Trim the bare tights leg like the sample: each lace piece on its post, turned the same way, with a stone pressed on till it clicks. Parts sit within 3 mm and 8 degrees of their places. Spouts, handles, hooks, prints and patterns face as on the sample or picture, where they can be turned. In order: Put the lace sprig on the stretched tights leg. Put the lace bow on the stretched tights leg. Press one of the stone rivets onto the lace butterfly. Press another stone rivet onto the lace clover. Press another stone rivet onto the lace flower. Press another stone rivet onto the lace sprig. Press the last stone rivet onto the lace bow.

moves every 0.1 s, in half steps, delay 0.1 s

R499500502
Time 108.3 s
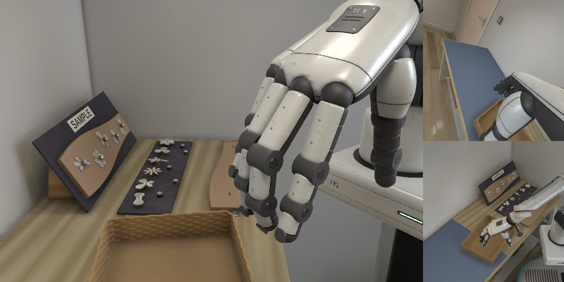C521 R536548333500600500419500442137t521485675i530648677m506649678r482650673l460647646e606450442

B503504500
B510513500
B520525500
B529535500
B534542500
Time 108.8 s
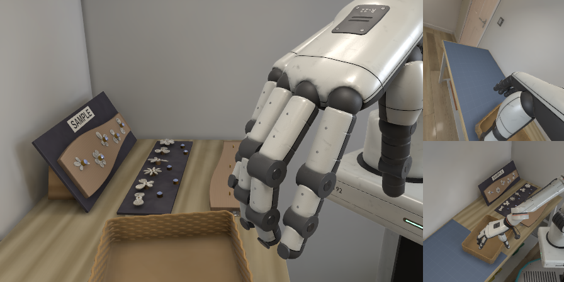C521 R535548324500600499418499442137t521484675i530648677m506649678r482650673l460647646e605450436

R500500497 B534544500
B532541500
B526532500
B518522500
B508510500
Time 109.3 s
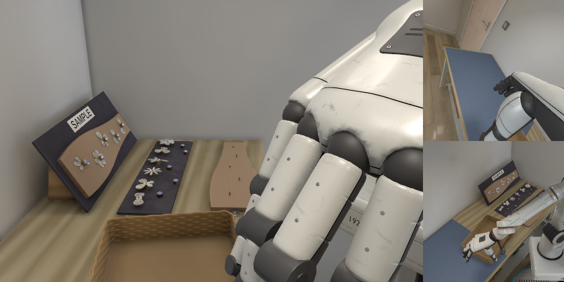C521 R534548296500600500419500442137t521484675i530648677m506649678r482650673l460647646e604450408

hold
hold
hold
hold
hold
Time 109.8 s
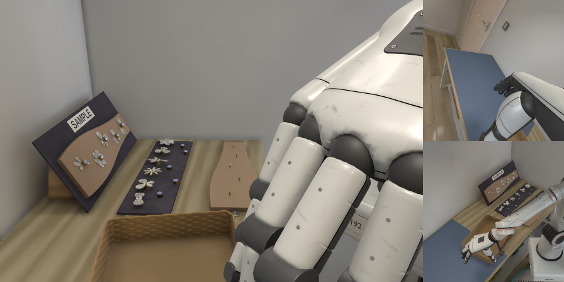C521 R534548295500600500419500442137t521484675i530648677m506649678r482650673l460647646e604450405

hold
hold
Rm500499500
Ri498500500m500483501r500491501l500499501
Ri495500500m500438481r500454496l502475509
Ri493500499m502419447r502414462l507431500
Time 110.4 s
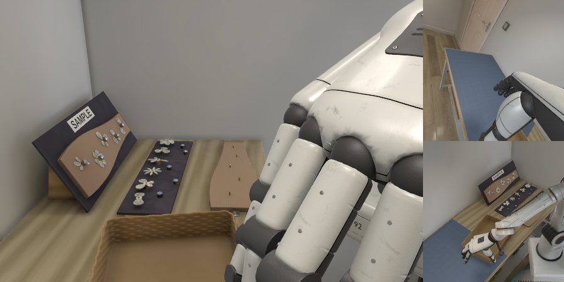C521 R534548295500600500419500442137t521485675i529649677m506637678r482643673l460645647e604450405

Ri494500499m503440437r503425433l510413463
Rm503476455r503462431l506442435
Rm501495482r501492461l502481443
Rm501498491r501499487l500500474
Rm500500494r500500497l501500493
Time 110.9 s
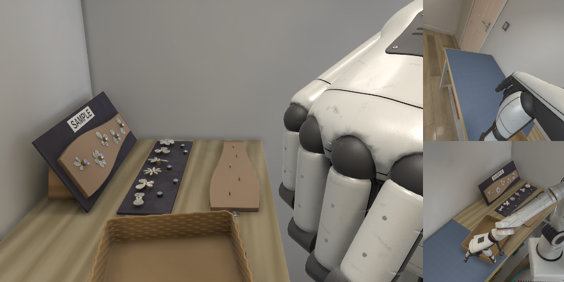C521 R534548295500600500418500442099t521484675i522648676m509561611r486557597l469555589e604450405

Rr500500498l501500497
R496500505t500505501i500488502m500501498r500500498
R488500509500502500500t500510501i500482502
R476498517t500512501i500483501
R459498529500504500500t500513500i500487500
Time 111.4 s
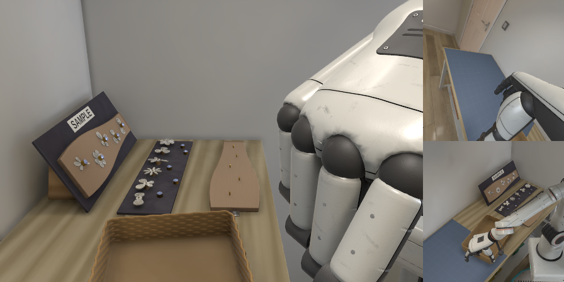C521 R532548296500600500418500443084t522492676i522633678m509562605r486557594l470555585e604450405

R442498541499508502500t500512500i500487500
R426498552499510502500t500513500i500487500
R419496561499510502500t500513500i500487495
R415496566500510503500t500512500i500488488
R414496570500512503500t500510499i501488480
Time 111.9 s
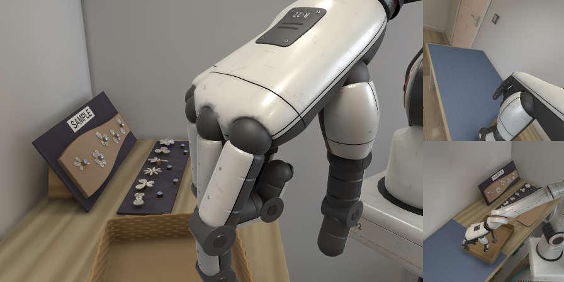C521 R514548309500600499414499449053t522512677i522611675m509562605r486557594l470555585e606450403

R416496571500512503500t500509494i502489484
R418496575502512501500t500510487i502491492
R420496580502512501500t501509484i501497498
R423496582502512504500t500505489i500497500
R429496584502512504500t501507491
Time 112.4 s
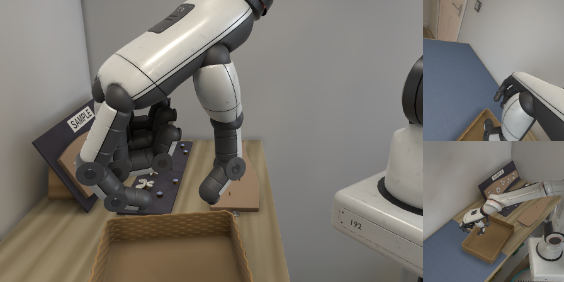C521 R492547329500600498409499458030t523529662i524597656m509562605r486557594l470555585e605449398

R434496588502512501500t500504498i500499500
R440494593502512501500t500505499i501495498m500500498r500501498l500500498
R445494596503510502500t500501498i500499500m499500500r500501500l501500500
R451494599503510502500t501502497m500500501
R455494602502512501500r500500501l500500501
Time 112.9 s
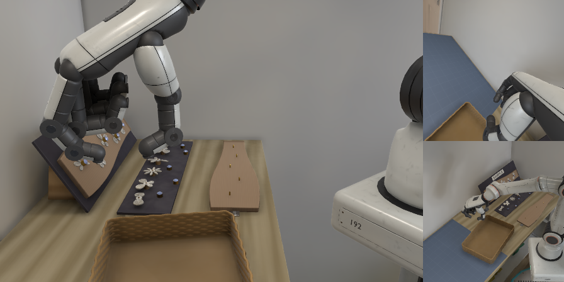C521 R475546353499600499406499467022t523535656i524594656m509562605r486557593l470555584e601449394

R463494603502512501500t501501499
R466492605503510502500t501503500
R471492605503510502500t500502500
R475494607502510501500
R480492609502510501500
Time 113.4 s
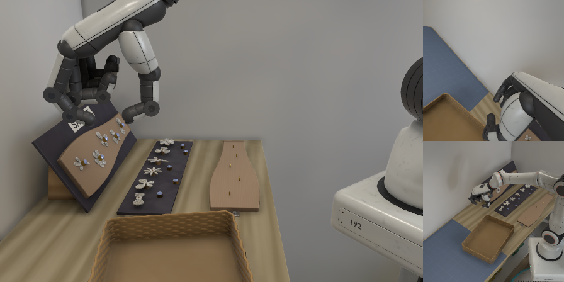C521 R466544381498600499403498476020t524538655i524595657m509562606r486557594l469555585e597449393

R486492609503512500500
R492492608503512500500
R498492610503510500500
R505490608503510500500
R512490608503510500500
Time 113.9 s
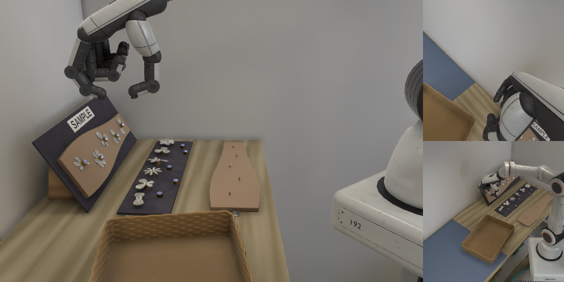C521 R463542411498600499401498486020t524538655i524595657m509562606r486557594l469555585e592449395

R516492606502510501500
R519490606502510501500
R523490604501510498500
R525490608501510498500
R526492607501510498500
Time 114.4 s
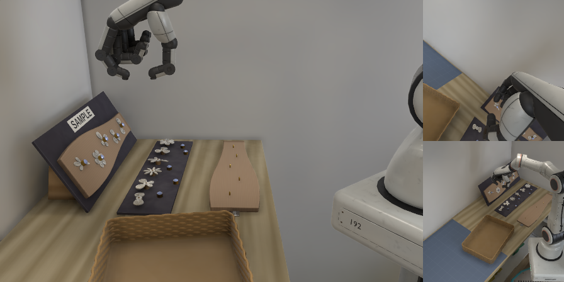C521 R468540440498600499400498495020t524538655i524595657m509562606r486557594l469555585e589449398

R528490603503510500500
R530490597503510500500
R530490592503510500500
R525492578501508498500
R521494557501506498500
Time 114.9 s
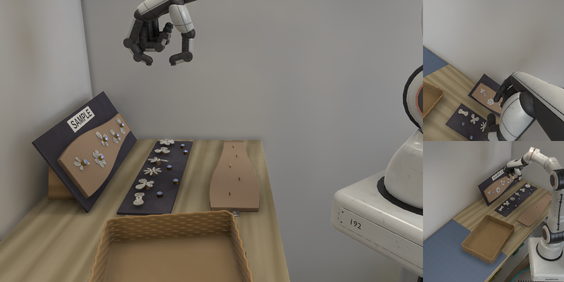C521 R475538467497600499400497504020t524538655i524595657m509562606r486557594l469555585e586450403

R513496535
R506496518
R503498505
hold
hold
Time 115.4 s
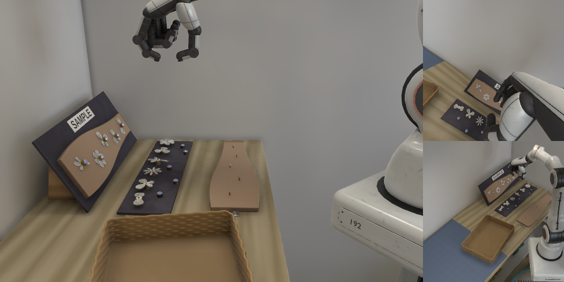C521 R478537474498600500400498506020t524538655i524595657m509562606r486557594l469555585e584451407

hold
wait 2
R501498496
hold
hold
R501498498
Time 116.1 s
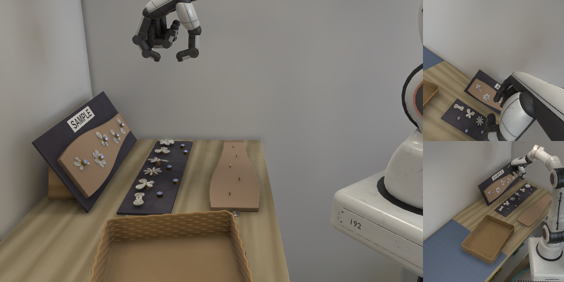C521 R478537474498600500400498506020t524538655i524595657m509562606r486557594l469555585e584451406

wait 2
R501502498
R501510498e500512500
R501522498e500526500
R501532498e501536498
R501538498e500540500
R501548498e500542500
